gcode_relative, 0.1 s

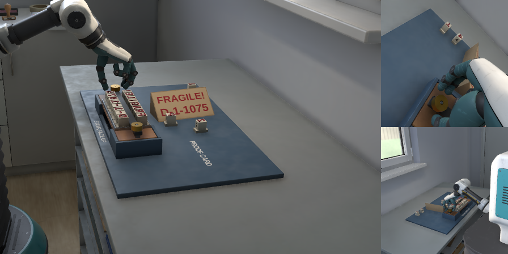R 525 -265 85, 0 0 -100, 96 27 0, 38, tips 13 20 124, 24 72 125, 8 73 125, -10 41 60, -21 39 54. Base. Camera 473 -1571 548, 18 89 -41, 98 -18 5

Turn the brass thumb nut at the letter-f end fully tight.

G91 G1 X0.0 Y0.0 Z0.0 A0.0 B0.0 C0.0 S36.9
M100 (ring) 0.0 0.6 3.1
